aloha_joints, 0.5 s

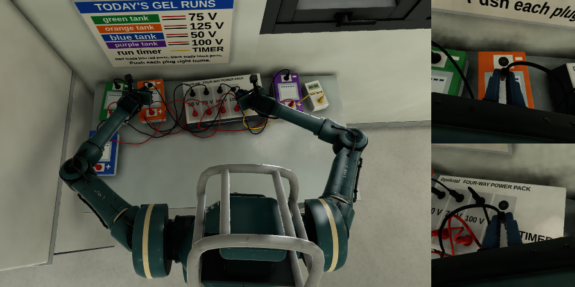R joints 74 32 -93 87 -134 41 45, 615 -69 136, 62 34 -71, 48 -88 0, 12. L joints 69 52 -89 76 -121 31 31, 654 336 115, 69 -11 -71, -16 -99 0, 12. Torso joints 455. Base. Camera 60 59 1193, 30 -1 -95, -3 -100 0
[1.212, 0.906, -1.553, 1.321, -2.114, 0.538, 0.537, 0.11, 1.287, 0.554, -1.627, 1.521, -2.342, 0.713, 0.788, 0.11, 0.455, 0.000, 0.000, 0.000]

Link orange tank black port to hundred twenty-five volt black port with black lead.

[1.215, 0.813, -1.548, 1.171, -2.024, 0.506, 0.436, 0.00, 1.279, 0.475, -1.619, 1.389, -2.319, 0.670, 0.746, 0.00, 0.455, 0.000, 0.000, 0.000]
